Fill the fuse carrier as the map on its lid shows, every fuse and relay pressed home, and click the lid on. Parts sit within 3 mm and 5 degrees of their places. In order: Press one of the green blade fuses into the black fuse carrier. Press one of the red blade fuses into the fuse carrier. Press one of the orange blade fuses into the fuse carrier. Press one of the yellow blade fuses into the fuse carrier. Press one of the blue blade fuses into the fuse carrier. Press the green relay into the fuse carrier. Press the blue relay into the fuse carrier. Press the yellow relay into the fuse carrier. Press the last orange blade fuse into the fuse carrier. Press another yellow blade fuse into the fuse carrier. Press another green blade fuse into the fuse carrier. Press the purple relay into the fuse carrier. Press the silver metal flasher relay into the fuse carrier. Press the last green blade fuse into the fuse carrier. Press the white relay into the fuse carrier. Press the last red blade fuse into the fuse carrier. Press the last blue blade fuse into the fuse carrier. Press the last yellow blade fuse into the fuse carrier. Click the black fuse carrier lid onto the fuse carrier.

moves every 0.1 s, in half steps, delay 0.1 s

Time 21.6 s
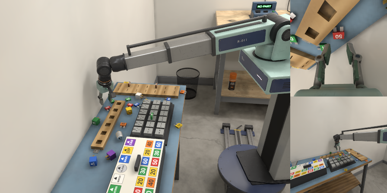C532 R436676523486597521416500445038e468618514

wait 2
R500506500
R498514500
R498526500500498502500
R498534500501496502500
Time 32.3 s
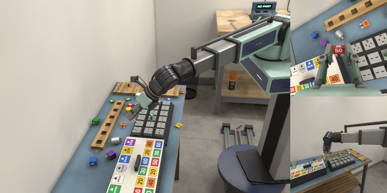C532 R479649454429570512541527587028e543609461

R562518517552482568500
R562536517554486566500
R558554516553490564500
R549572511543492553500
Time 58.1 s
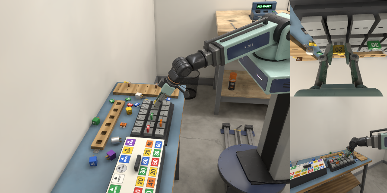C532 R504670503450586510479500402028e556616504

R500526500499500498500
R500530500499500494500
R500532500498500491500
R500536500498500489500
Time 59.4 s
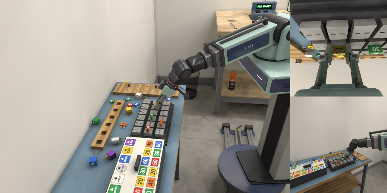C532 R504673503451586510480500402028e556618505

R498502500
R498496500
hold
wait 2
R498498500501500502510
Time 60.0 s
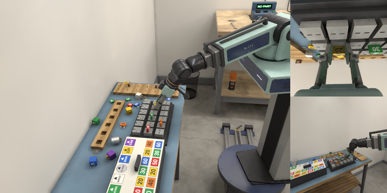C532 R504673503451587510480500402028e555618505

R498496500501500502506
R498484500499500504500
R503472505
R515458524497502497500
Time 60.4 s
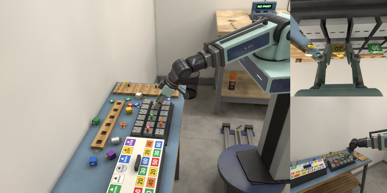C532 R504671502450586510479500402034e556618504

R527450550496504489500
R542458582494508472500
R555474607494510457500
R561498619488510446500
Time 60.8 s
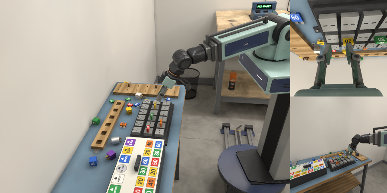C532 R510664513461591509476500403034e556609514

R559520616485508443500
R551540600484506447500
R538554577486504454500
R524554549490504465500
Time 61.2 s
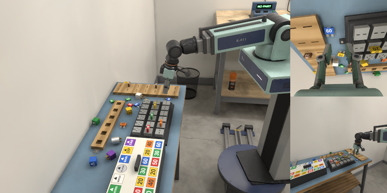C532 R517667529486599503473499404034e551608527

R513548526495502476500
R506530512
hold
hold
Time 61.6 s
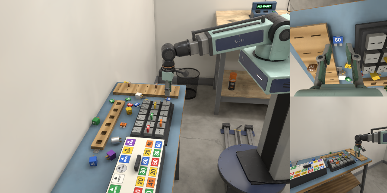C532 R519675533499600500472500404034e545613533

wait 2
R500508500498500500466
R500518500
R500532500499500498500
R500540500
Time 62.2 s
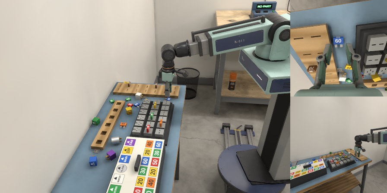C532 R520676534500600500472500404033e545615534

R500538500
R502530500
R500522500
R500518500
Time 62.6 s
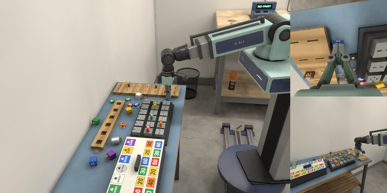C532 R520682534500600500472500404000e544620534

R500514500500504500500
R500508500500510500500
R500506498500516500500
R499506498500520500500
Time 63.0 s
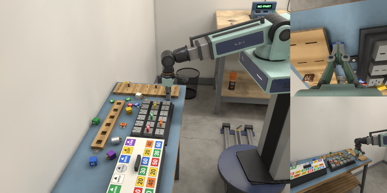C532 R520683534500600500469500405000e544621534

R499506496500526500500
R499504496500530500500
R499506496500536498500
R499506496499538498500
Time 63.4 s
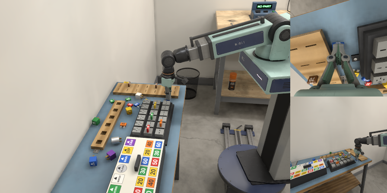C532 R520683533500600500458500409000e544621534

R499506496498538500500
R497506495500538500500
R497506495500538500500
R497506493500538500500
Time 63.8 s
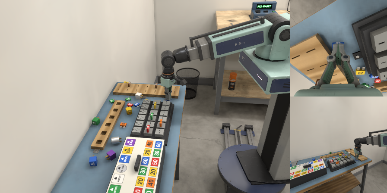C532 R520683533500600499441500419000e544621533

R499506496500536500500
R499506496500532500500
R499506496500524500500
R499506496498518500500
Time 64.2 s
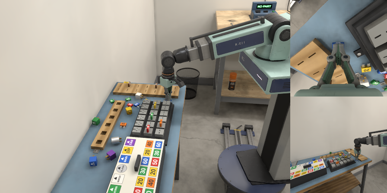C532 R519683532500600500427500432000e544621532

R499506496498512500500
R499504496
R499498498
R499492498
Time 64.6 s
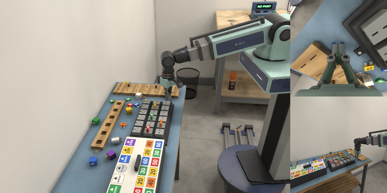C532 R519683532500600500421500438000e544621532

R498482500
R500472500
R500468500
R500472500
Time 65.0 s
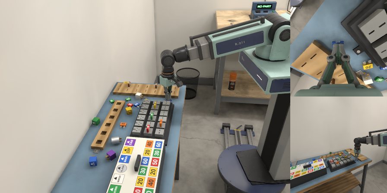C532 R519681531500600499421500439000e544618532

R500480500
hold
hold
hold
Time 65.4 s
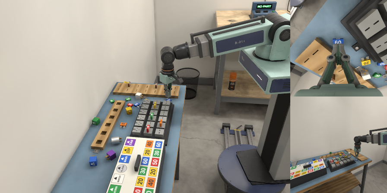C532 R519678531500600499421500439000e544616532

hold
R500488500501500502500
R502478500503500505538
R505476495508500508500
R508486492514500511500
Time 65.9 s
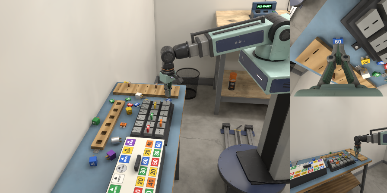C532 R519675531499600500421499439000e545614532

R509502490514500509500
R506516493511500505500
hold
R500512500
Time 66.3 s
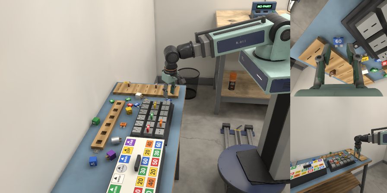C532 R520676530494600507421500439038e548615528

hold
hold
R500500500
hold
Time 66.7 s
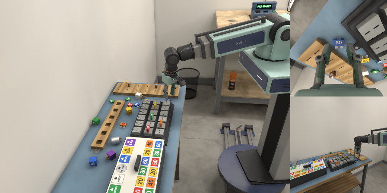C532 R520677530494600507421500439038e548615528

R500504500
R500510500
R500520500499498498500
R500530498
R500536498
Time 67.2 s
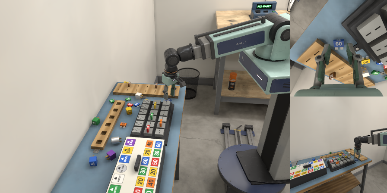C532 R521678530495600507421500438038e548616528

R500536498
R500530500
R500520500
R500512500
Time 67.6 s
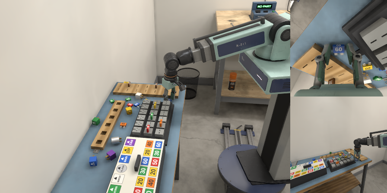C532 R521684530496600507422501438038e547621528

R500506500
R500502500500500500462
hold
R500500500
